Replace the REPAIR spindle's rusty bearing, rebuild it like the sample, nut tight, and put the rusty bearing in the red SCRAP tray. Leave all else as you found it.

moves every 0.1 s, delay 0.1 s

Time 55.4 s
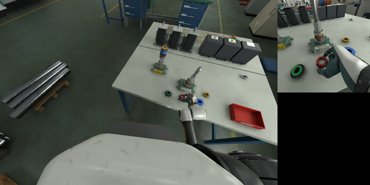C560 R586667335464576554583500555028t517517625i517576625m506545563r490543556l478542551e563629217

R499508500t502522495i501478495
Rt499500500i500499500
Rt500498500i500502500
Rt500496500i501504500
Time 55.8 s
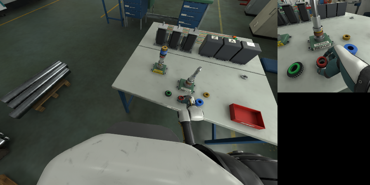C560 R586671335464576554583500555029t517516625i516576625m506545563r490543556l478542551e561629218

Rt501489499i501510500m500499503r500499502l500499501
Rt500487499i500514500m500499506r500497503l500499504
Rt499493500i499508500r500499505l500499503
Rt499499500i499501500m500500506r500499503l501499505
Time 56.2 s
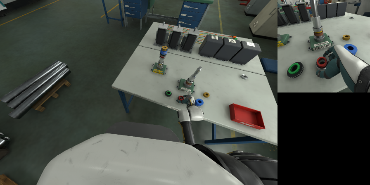C560 R586671335464576554583500555043t517507624i517586626m506544566r490542557l478541552e561629218

Rt499503500i499497500m500500505r500501505
R499497501m500500505r500499505l500500503
Rr500499505l500500502
hold
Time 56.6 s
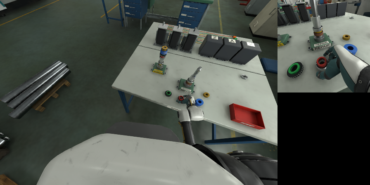C560 R586671335464576554583500555045t515506624i515587626m506544573r490541563l478540557e561629218

hold
Rl501500501
hold
hold
R500499501l500499501
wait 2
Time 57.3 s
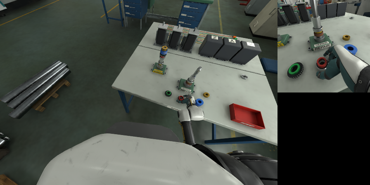C560 R587671335464576554583500555044t515506624i515587626m506544574r490540566l479539559e562629218

hold
R501494497
R505487495
R514476495500499499500
R524468499500496499500
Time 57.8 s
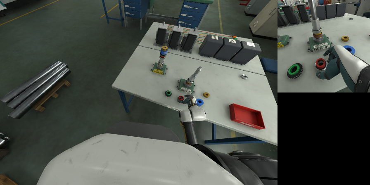C560 R588668334464576554583500555044t515506624i515587626m506544574r490540566l478539560e564628217

R533468511500493500500
R538471525500491500500
R541473534500490500500
R540475535499490500500
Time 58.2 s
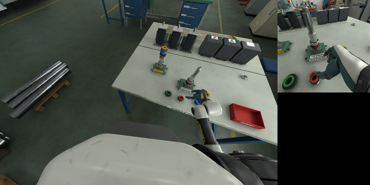C560 R601656340459576550577500563044t515506624i515587626m506544574r490540566l478539560e583621219

R538476536499490500500
R532480536500491500500
R516489534501493500500
R499499532500496500500
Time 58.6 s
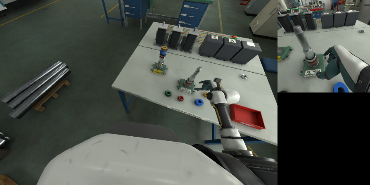C560 R615648353453576544568500573044t515506624i515587626m506544574r490540566l478539560e596613234

R482504529
R474505526500500499500
R475503519
R482500513
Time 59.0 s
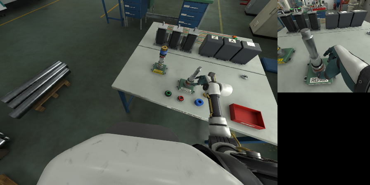C560 R609650364452577543566500575044t515506624i515587626m506544574r490540566l478539560e589617248

R491499506
hold
hold
Rt500507500i500495500
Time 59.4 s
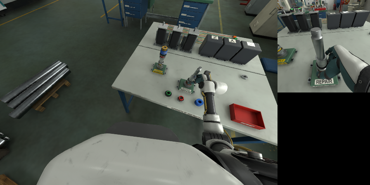C560 R606650367452577543567500575044t515506624i515587626m506544574r490540566l478539560e584619252

Rt500513500i500488500
hold
Rt500511500i500488500
R499498500t500501500i500497499
